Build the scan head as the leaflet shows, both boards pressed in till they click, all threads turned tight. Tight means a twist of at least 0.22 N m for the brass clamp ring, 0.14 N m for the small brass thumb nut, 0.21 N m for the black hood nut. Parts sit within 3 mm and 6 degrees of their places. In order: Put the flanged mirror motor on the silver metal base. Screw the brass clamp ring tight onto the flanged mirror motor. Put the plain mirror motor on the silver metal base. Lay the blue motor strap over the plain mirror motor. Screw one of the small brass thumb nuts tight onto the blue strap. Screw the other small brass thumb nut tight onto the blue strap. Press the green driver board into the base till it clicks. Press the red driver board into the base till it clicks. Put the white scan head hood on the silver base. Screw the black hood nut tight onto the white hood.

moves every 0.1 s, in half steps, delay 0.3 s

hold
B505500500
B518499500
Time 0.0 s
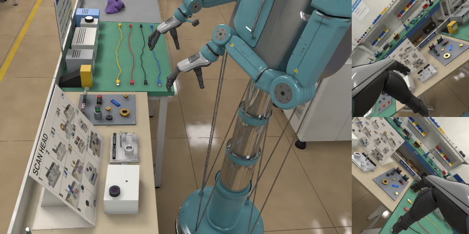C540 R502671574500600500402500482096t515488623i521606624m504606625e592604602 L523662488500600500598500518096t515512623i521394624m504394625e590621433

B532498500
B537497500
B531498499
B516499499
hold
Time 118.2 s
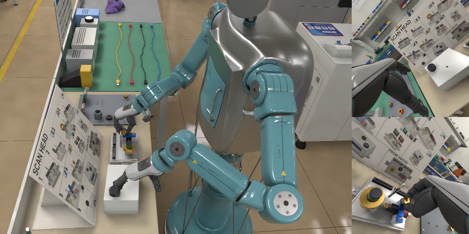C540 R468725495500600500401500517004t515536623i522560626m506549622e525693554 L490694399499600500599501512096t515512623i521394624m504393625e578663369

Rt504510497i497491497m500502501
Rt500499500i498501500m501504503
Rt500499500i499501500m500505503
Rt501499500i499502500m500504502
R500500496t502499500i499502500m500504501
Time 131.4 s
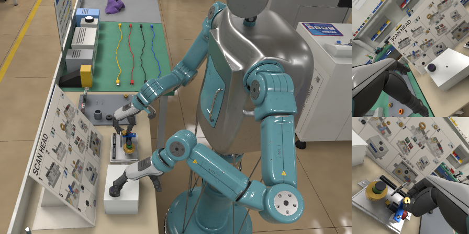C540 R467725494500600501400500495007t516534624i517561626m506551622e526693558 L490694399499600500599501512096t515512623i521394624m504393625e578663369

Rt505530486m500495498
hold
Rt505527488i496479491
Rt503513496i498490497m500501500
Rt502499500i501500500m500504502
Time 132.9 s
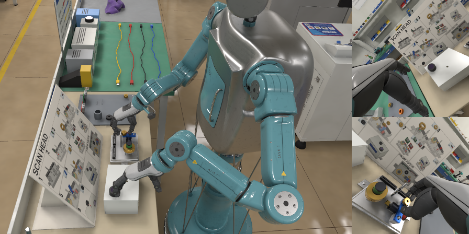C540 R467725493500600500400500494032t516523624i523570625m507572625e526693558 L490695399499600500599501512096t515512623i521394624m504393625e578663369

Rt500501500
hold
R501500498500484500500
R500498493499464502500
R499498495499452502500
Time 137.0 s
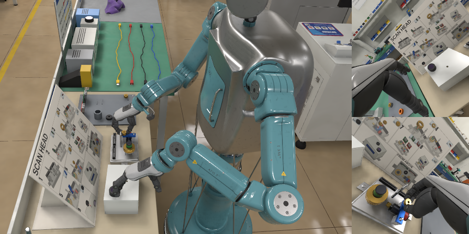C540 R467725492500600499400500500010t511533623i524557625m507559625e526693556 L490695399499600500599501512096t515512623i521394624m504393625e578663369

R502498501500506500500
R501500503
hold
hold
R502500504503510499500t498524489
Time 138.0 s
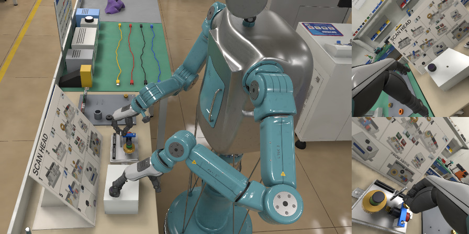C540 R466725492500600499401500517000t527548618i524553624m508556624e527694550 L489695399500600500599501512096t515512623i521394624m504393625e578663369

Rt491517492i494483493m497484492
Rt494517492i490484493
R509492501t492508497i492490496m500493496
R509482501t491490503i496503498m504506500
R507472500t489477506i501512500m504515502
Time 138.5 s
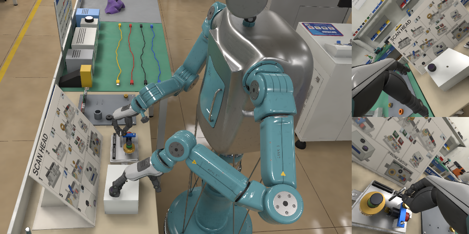C540 R466725492500600500402500518000t529548619i529554626m503551623e527694550 L489695399499600500599501512096t515512623i521394624m504393625e578663369

R507468500t488476506i501513500m502515501e488494500
R503470499t491483503i500510500m502512501
R498474499t495494500m501505500
R501484498t498499500m500501500
hold
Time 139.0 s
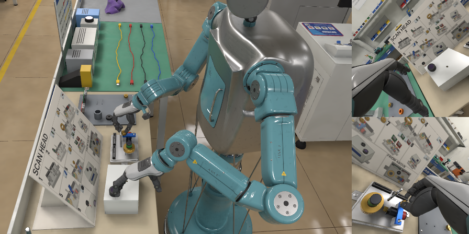C540 R467719493500600500402500518024t518528625i525566626m506566625e526693550 L490694399499600500599501512096t515512623i521394624m504393625e578663370

hold
hold
hold
Rt500497501i500506502m500496498
Rt500485502i498518503m499484487
Rt500473500i494529500m499475467
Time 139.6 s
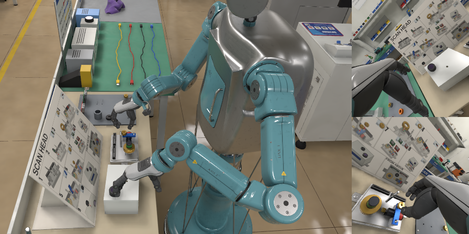C540 R467716492500600500402500518029t515525625i524568625m506569625e525693549 L490695399499600500599501512096t515512623i521394624m504393625e578663370

Rt500469498i493529497m500482462
Rt501477497i494519496m501492467
Rm501498484
Rt500496499m501499493
Rm500500496
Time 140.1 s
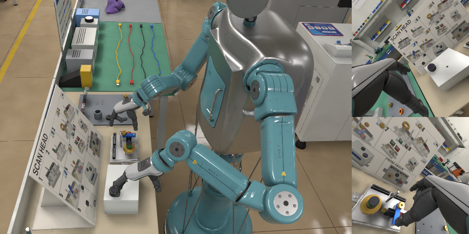C540 R467716492500600500402500518067t515492624i517604625m506544583e525693549 L490695399499600500599501512096t515512623i521394624m504393625e578663370

R500498500t500506501i500497501
R500488500t500511501i500492502
R500478504t500512501i500489502
R497468524500498500500t500512500i500488500
R493464550t500512500i500489500
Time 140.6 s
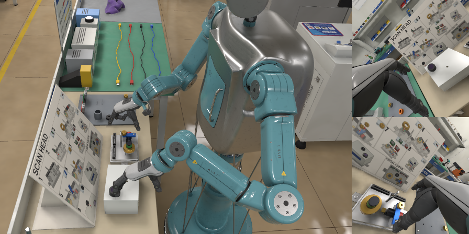C540 R467715492500600500402500518063t516494624i516602625m506543574e525693549 L490695399499600500599501512096t515512623i521394624m504393625e578663370

R491476581500496500500t499512500i499490500
R491492604500496500500t499513500i499488500
R490500613500496500500t500512500i500489500e518494602
R490500613500494500500t500510500i500489500e519486603
R490500613503494499500t501501500i501496500e525480602
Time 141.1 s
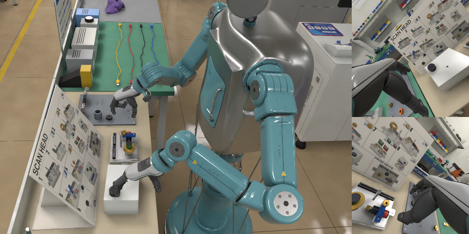C540 R466709508500600499401500515035t515513625i515583626m506543574e525692561 L490695399499600500599501512096t515512623i521394624m504393625e578663369

R490500613503496499500t501512497i501486497m500500498
R488500612500496500500t500502500i500496500m500501500
R488500612500494500500t500507499i500492499
R490500613t501516496i502483495m500500498
R491504611500496500500t500497501i500503501m500500501
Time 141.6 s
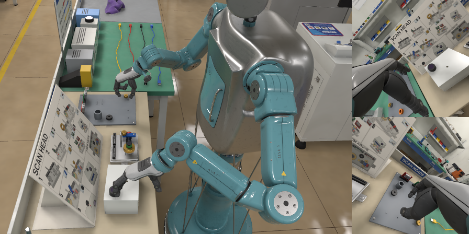C540 R463709538500600500401500510014t516526623i516568624m506543573e533687588 L490694399499600500599501512096t515512623i521394624m504393625e578663369

R490522601500496500500i499509502
R492540586500496500500t499489502
R495558558
R497562531
R500552512
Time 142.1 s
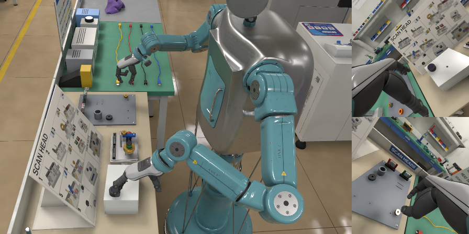C540 R461713566500600500400501506017t515524624i516569625m506544574e544675607 L490694399499600500599501512096t515512623i521394624m504393625e578663369

R501534503
R500516500
hold
hold
hold
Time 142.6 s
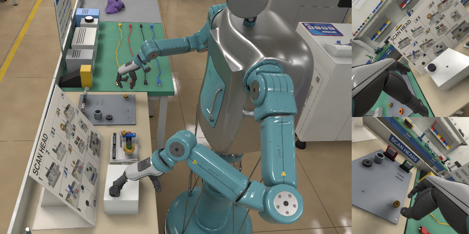C540 R461725570500600500400500506019t515523624i516570625m506544574e548677606 L490695399499600500599501512096t515512623i521394624m504393625e578663369

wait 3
R499510495
R499520490
R498536487
R499546486500498500500
R498540492
R499528497
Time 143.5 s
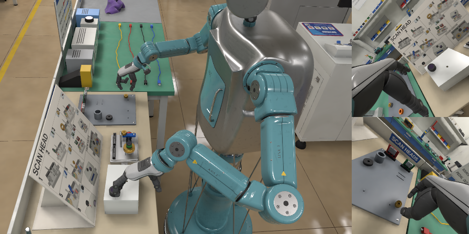C540 R460727569500600500400500506019t515523624i516570625m506544574e548679603 L490695399499600500599501512096t515512623i521394624m504393625e578663369

R500514500
hold
hold
hold
Rt500505500i500495500
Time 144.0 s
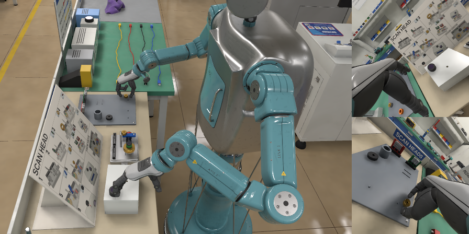C540 R460735567500600500400500505019t515523624i516570625m506544574e549681601 L490694399499600500599501512096t515512623i521394624m504393625e578663369

hold
Ri500495500
Rt500504500i500495500
Ri500495500
Rt500504500i500494500
Rt500504500i500494500
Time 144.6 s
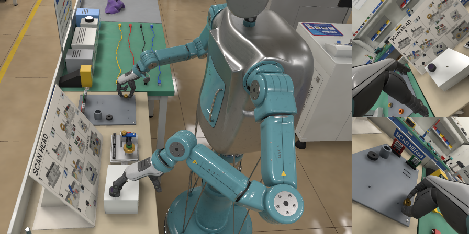C540 R460735567500600500400500505011t515528624i516565626m506544574e549681601 L490695399499600500599501512096t515512623i521394624m504393625e578663369

Rt500503499i500496498
Rt500507498i501493497m500500497
hold
Rt501509498i501493498m500500497
Rm500500497
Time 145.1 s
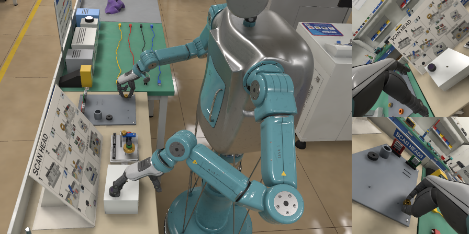C540 R460735567500600500400500505008t515530624i516560625m506544574e549681601 L490695399499600500599501512096t515512623i521394624m504393625e578663369

Rm500500497
Rm500500497
hold
R500494500m500500497
R500484500e497492510
R502466497e494488513
R502448489m500500497e493488512
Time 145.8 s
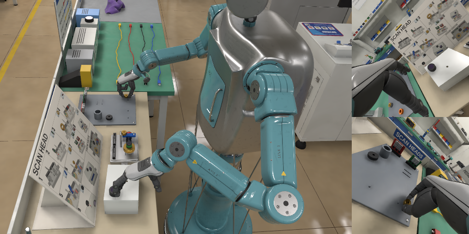C540 R460735567500600500400500505007t515530624i515561625m506544568e549681601 L490695399499600500599501512096t515512623i521394624m504393625e578663369

R505442468500488500500e487486513
R513450436500464500500
R522466410500446500500
R524484395500440500500
R525496389500438500500
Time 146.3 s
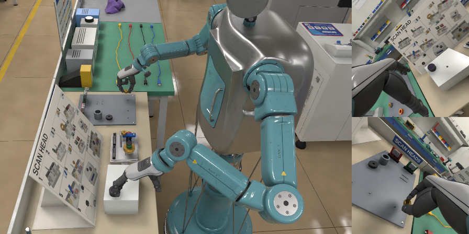C540 R461724562500600500400500498007t515530624i515561625m506544564e545677605 L490694399499600500599501512096t515512623i521394624m504393625e578663369

R526500387500438500500
R526500387498440499500
R526500387498440499500
R525502389498440499500
R525500389498440499500
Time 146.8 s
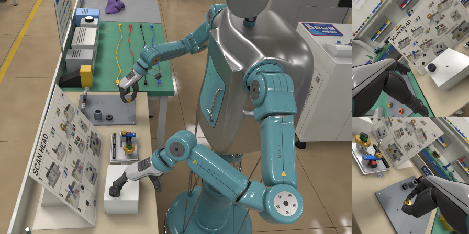C540 R468721534500600501416500446007t515530624i515561625m506544564e535679600 L490695399499600500599501512096t515512623i521394624m504393625e578663370

R524500391498440499500
R523500392498442499500
R521500412498452499500
R514498438499466502500
R509498466499482502500
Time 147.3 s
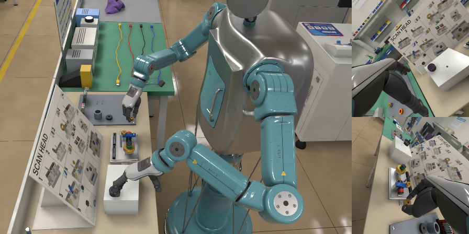C540 R474721505500600501457501410007t515530624i515561625m506544564e520682585 L490694399499600500599501512096t515512623i521394624m504393625e578663369

R504500486
R501500498498498499500
hold
hold
hold
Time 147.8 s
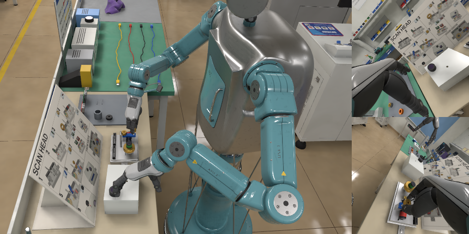C540 R477721493499600500477500403007t515530624i515561625m506544564e515683578 L490694399499600500599501512096t515512623i521394624m504393625e578663370

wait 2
R500502500
R501504503501502498500
R501506503
R500508500
R500510500
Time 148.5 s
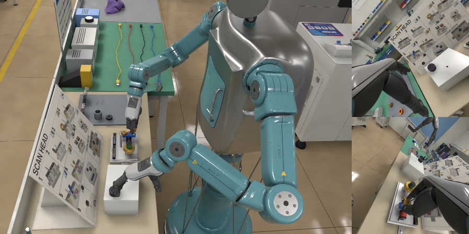C540 R477721493500600500477500403007t515530624i515561625m506544564e516683578 L490695399499600500599501512096t515512623i521394624m504393625e578663369

R500512500
R500512500
R500510500
R500506500
hold
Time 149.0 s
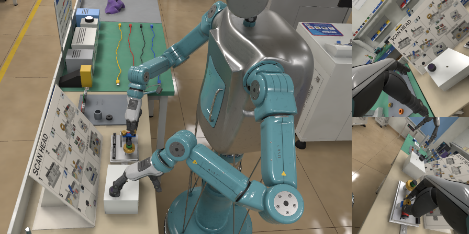C540 R477724493501600500477500403007t515530624i515561625m506544564e516683578 L490695399499600500599501512096t515512623i521394624m504393625e578663369

R500504500502500501500
hold
R500504500500500500500
hold
Rt500506498i501494498m500501499
R499502502t500502499i500498499
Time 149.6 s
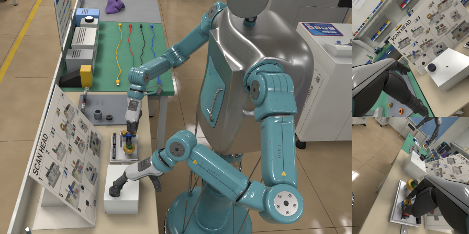C540 R477725493500600500477500403008t515530624i516561625m506545563e516683578 L490695399499600500599501512096t515512623i521394624m504393625e578663369

R499500502t500499500i500501500m500499500
Rt500499500i500501500m500499501
Rt500498500i500502500
Rt500498500i500502500
R502502504t500495500i500506500m500500501
R511500513t500496500m500498503
R516500524m500499507
R505500522i500502500m500499507
R490500517m500501506
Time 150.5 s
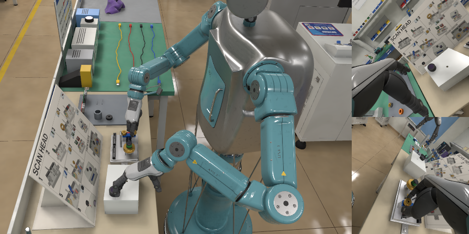C540 R478725495500600500477500403016t515525624i515568625m506543565e517683580 L490695399499600500599501512096t515512623i521394624m504393625e578663369

R484502518i500494499m500501504
R487502525i500491499
R495502535i500488499
R505502538i501485498
R525504524i503482498
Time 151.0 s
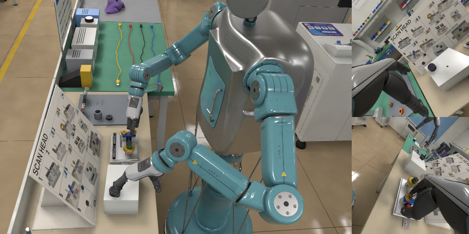C540 R477724499500600500477500403022t515524624i514579626m506543574e518682583 L490695399499600500599501512096t515512623i521394624m504393625e578663369

R537502504
R533500485i500501500
R522500471i499505501
R506498466i499506501
R493498473
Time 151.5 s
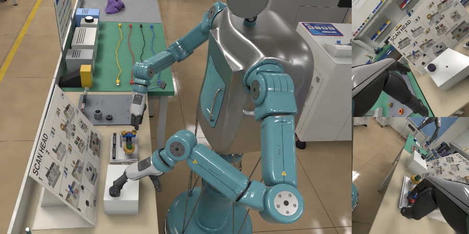C540 R482725503500600500477500403015t515524624i516564624m506543574e522681588 L490695399499600500599501512096t515512623i521394624m504393625e578663370

R483500485
R477502495
R475500503
R473500509
R472500518
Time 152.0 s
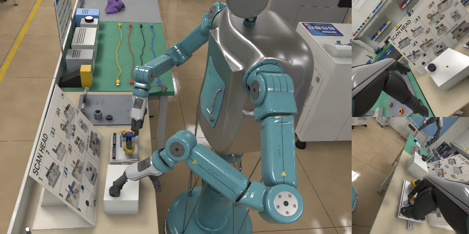C540 R481725497501600500477500403017t515524624i516569625m506544574e519683582 L490694399499600500599501512096t515512623i521394624m504393625e578663369

R482500526i499494499
R494502536i500490499
R507502539i501487499
R524502526i502484498
R539502505i502488498
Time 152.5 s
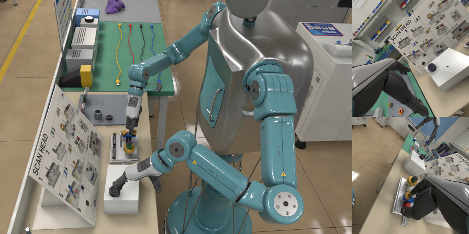C540 R476724500500600500477500403023t515524624i513580626m506544574e518681585 L489695399499600500599501512096t515512623i521394624m504393625e578663369

R533500485i501499500
R522500471i500504501
R507500469
R493500473
R482500484
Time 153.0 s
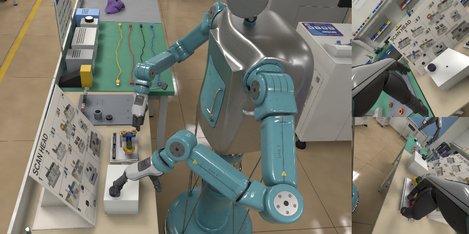C540 R483725501500600500477500403016t515524624i516567625m506544574e521682587 L490695399499600500599501512096t515512623i521394624m504393625e578663370

R477500495
R476500504
R473500509i499501500
R472500518i498500500
R479500527i498495499
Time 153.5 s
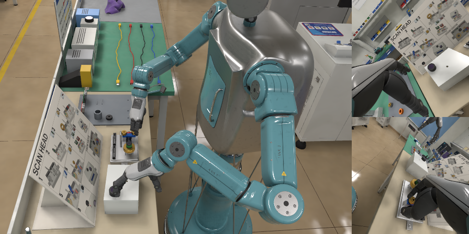C540 R481725497501600500478500402018t515524624i516570626m506544574e519683582 L490694399499600500599501512096t515512623i521394624m504393625e578663369

R493502535i499491499
R507502539i501487498
R527502526i502485498
R539502505
R533500485i501499500
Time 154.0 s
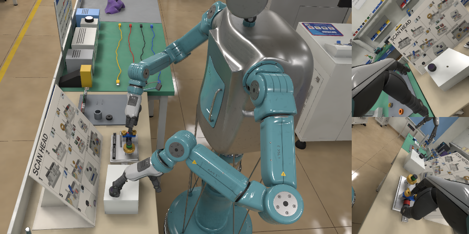C540 R476724503500600500477500403020t515524624i514575626m506543574e519681586 L489695399499600500599501512096t515512623i521394624m504393625e578663369

R521500473i500503501
R507500469
R493500473
R483500482i500501500
R477500495
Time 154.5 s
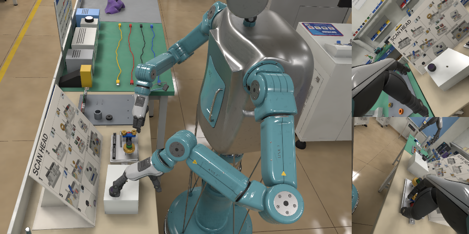C540 R483725499500600500477500403017t515524624i515568625m506544574e521683585 L490695399499600500599501512096t515512623i521394624m504393625e578663369

R476500504
R473500509
R473500517
R482500526i498495499
R494502536i499491499
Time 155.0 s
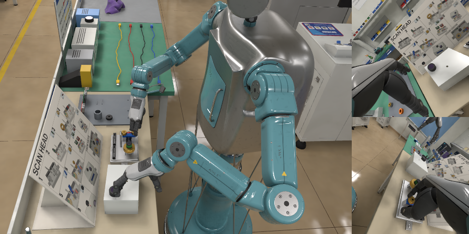C540 R479725497501600500478500402020t515524624i516574626m506544574e518682582 L490694399499600500599501512096t515512623i521394624m504393625e578663369

R506502541i500487499
R524502526i502484498
R539502505i502486498
R535500484i501496499
R524500472i500503501
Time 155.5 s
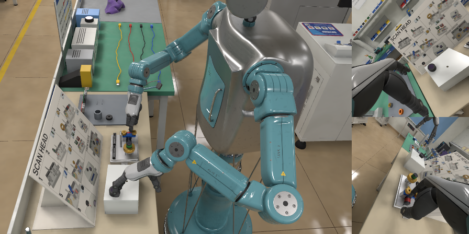C540 R478725504500600500477500403017t515524624i515568625m506543574e520680588 L489694399499600500599501512096t515512623i521394624m504393625e578663370

R507500469i500505501
R493500473
R482500484i500502500
R477500495
R476500504
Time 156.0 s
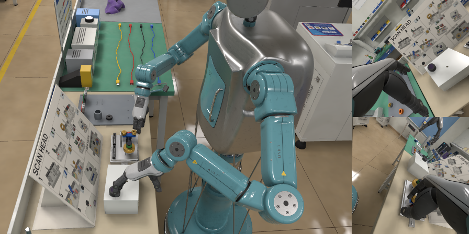C540 R483725498500600500477500403017t515524624i515568625m506544574e520683584 L490694399499600500599501512096t515512623i521394624m504393625e578663369

R474500508i499502500
R476500509i498500500
R485500510
Ri499493499
Ri500491499
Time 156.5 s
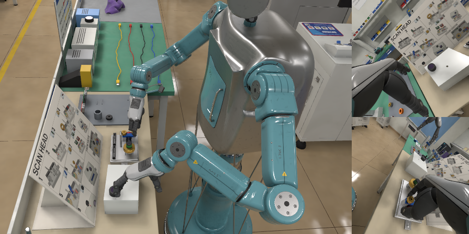C540 R478725497500600500478500403020t515524624i516576626m506544574e518682582 L490695399499600500599501512096t515512623i521394624m504393625e578663369

Ri500489499
R499502506i501488499
R496502514i501487498
R495502523i502486498
R500502535i502484497
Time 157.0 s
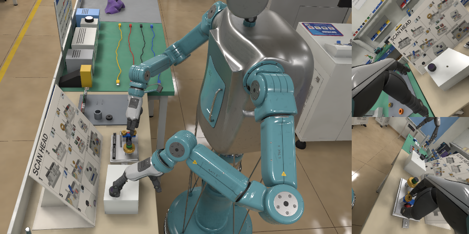C540 R477724497500600500477500403021t515524624i514576626m506543574e517682582 L490695399499600500599501512096t515512623i521394624m504393625e578663369

R508502540i503483497
R528502527i503483497
R535500505i500500501e523508512
R531502484i499508502
R522500471
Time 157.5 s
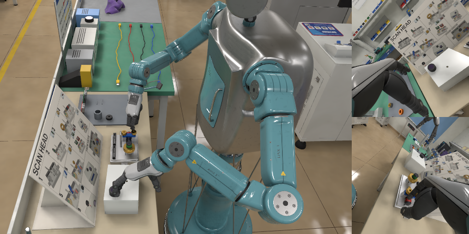C540 R479725504500600500477500403013t515524624i516560623m506543574e520680588 L490694400499600500599501512096t515512623i521394624m504393625e578663370

R508498467i499505500
R493500473
R482500484
R477500495
R476500504
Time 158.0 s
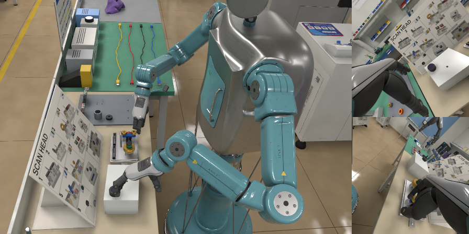C540 R483725498500600500477500403017t515524624i515568625m506544574e521683583 L490694399499600500599501512096t515512623i521394624m504393625e578663369

R473500509i499502501
R472500518
R479502527
R493502535i500491499
R506502541i501487498
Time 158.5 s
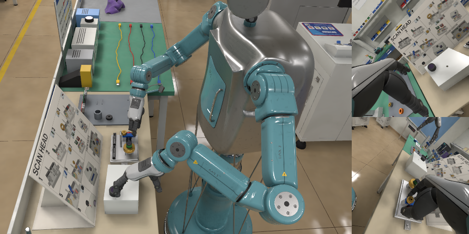C540 R478724497500600500478500403021t515524624i515577627m506544574e518683582 L490695399499600500599501512096t515512623i521394624m504393625e578663369

R525504529i502484498
R541502506i502486498
R534500483i501496499
R522500471i500503500
R507500469i500505501
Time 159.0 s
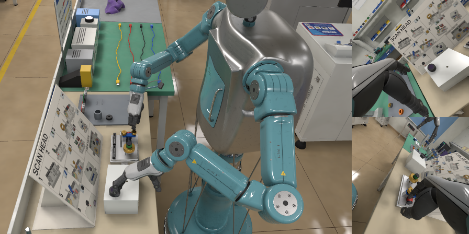C540 R481725504500600500477500403015t515524624i515565625m506543574e521681588 L490694399499600500599501512096t515512623i521394624m504393625e578663369

R493500473
R483500482
R477500495
R476500504i499501500
R473500509
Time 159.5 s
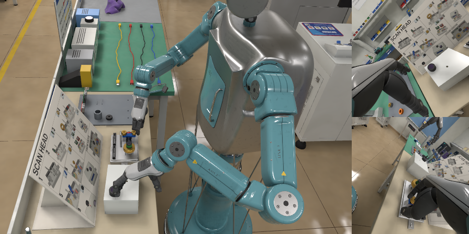C540 R482725497500600500477500403017t515524624i516568625m506544574e520683582 L490695399499600500599501512096t515512623i521394624m504393625e578663369

R474500519
R482500526
R494502536i500491499
R506502541i501487499
R526502527i502484498
